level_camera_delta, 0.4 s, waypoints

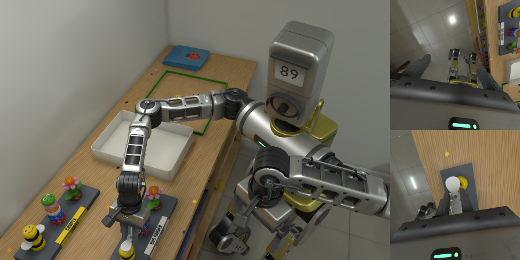R -194 928 505, -9 97 -24, -94 0 35, 24. L 141 669 389, 0 100 0, -61 0 80, 110. Base. Camera 1069, 0 69 73, 100 -1 0

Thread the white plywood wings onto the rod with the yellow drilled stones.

R479508489500500500492 L500500500 B500500500
